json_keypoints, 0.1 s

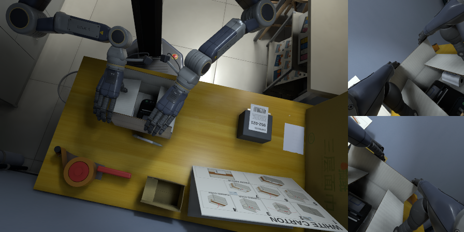R 540 -115 898, 37 -11 -92, 88 -27 38, 96, tips 24 -32 112, 21 122 113, 4 123 115, -12 123 111, -28 116 93. L 584 44 897, 27 -23 -94, -74 58 -35, 96, tips 22 34 109, 21 -127 109, 4 -127 111, -13 -128 107, -30 -122 87. Base. Camera 810 31 1645, -29 8 -95, 5 100 7
{"right": {"points": [495.7, -102.2, 1009.0, 488.4, -99.1, 875.9, 590.9, -130.7, 920.1], "thumb": [24.5, -31.6, 111.6], "index": [21.0, 122.1, 113.4], "middle": [3.8, 122.5, 114.6], "ring": [-12.4, 123.3, 111.4], "little": [-28.2, 116.5, 92.9]}, "left": {"points": [551.9, 71.6, 1008.8, 541.7, 77.9, 876.1, 627.0, 10.8, 917.0], "thumb": [22.0, 33.7, 108.9], "index": [21.0, -127.3, 109.2], "middle": [4.0, -127.1, 110.8], "ring": [-12.6, -128.2, 107.2], "little": [-29.7, -122.3, 86.8]}, "base": [0.0, 0.0, 0.000]}

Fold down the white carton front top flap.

{"right": {"points": [485.4, -108.3, 997.0, 485.8, -108.7, 863.7, 587.2, -132.0, 914.4], "thumb": [21.5, -32.6, 110.6], "index": [20.9, 123.0, 112.7], "middle": [3.8, 123.2, 114.0], "ring": [-12.4, 124.0, 111.0], "little": [-28.7, 119.1, 90.1]}, "left": {"points": [547.3, 84.4, 994.7, 544.8, 85.4, 861.4, 623.9, 15.9, 909.8], "thumb": [22.0, 34.4, 106.8], "index": [20.8, -127.5, 109.0], "middle": [4.1, -127.6, 110.2], "ring": [-12.6, -129.0, 106.5], "little": [-30.1, -123.7, 85.7]}, "base": [0.0, 0.2, 0.000]}
